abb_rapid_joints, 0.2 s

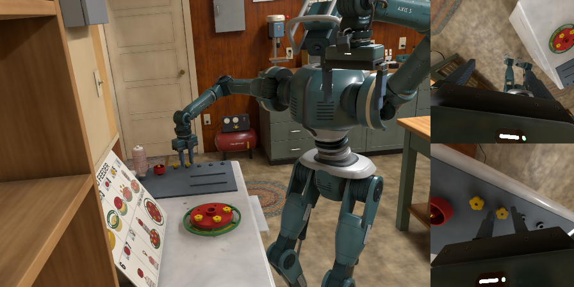R joints 106 99 -123 105 -98 74 -80, 310 -518 34, 0 -1 -100, -100 4 0, 36. L joints -22 142 39 78 135 -103 22, 435 318 444, 0 0 -100, 0 -100 0, 110. Torso joints 420. Base. Camera 1187 716 653, -61 -72 -34, -74 67 -8
T_ROB_R: MoveAbsJ [106.4,99.1,-123.2,105.4,-97.6,74.3,-79.7], vmax, fine, tool0;
T_ROB_R: g_MoveTo 36.2;
T_ROB_L: MoveAbsJ [-22.4,141.7,39.5,77.8,135.4,-102.8,21.5], vmax, fine, tool0;
T_ROB_L: g_MoveTo 110.0;
Set_torso [420.1];
Set_base [0.0,0.0,0.0];

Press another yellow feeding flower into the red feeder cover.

T_ROB_R: MoveAbsJ [106.3,99.1,-123.3,105.4,-97.6,74.1,-79.7], vmax, fine, tool0;
Set_base [-0.1,-0.1,0.0];
